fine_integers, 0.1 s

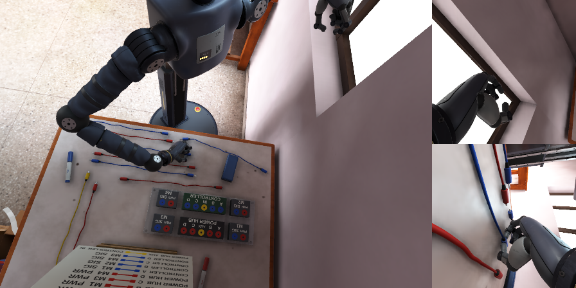R 311 -213 2, 52 49 -69, -69 73 0, 1, tips 18 35 105, 20 60 107, 6 43 72, -10 40 64, -21 40 58. L 386 213 587, 50 0 -87, -87 0 -50, 12, tips 17 -28 106, 17 -66 108, 6 -43 74, -10 -40 66, -21 -39 60. Base. Camera 552 -450 1044, -19 34 -92, 62 77 16
31072,-21309,227,-8743,22018,3716,145,1751,3523,10527,1958,5993,10708,620,4342,7170,-986,3992,6383,-2098,3974,5774,38590,21333,58708,-19291,19273,-5175,1204,1709,-2782,10603,1725,-6632,10808,609,-4341,7445,-1004,-4028,6623,-2145,-3915,5956,0,0,0

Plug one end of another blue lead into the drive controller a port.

31137,-21528,-142,-8773,22020,3667,13,1959,5102,9632,2165,4342,9761,620,4341,6877,-986,3991,6087,-2026,3934,5612,38642,21216,58718,-19282,19268,-5169,1219,1707,-2766,10611,1698,-6632,10807,601,-4311,7440,-1012,-4016,6664,-2100,-3896,6026,7,0,-6
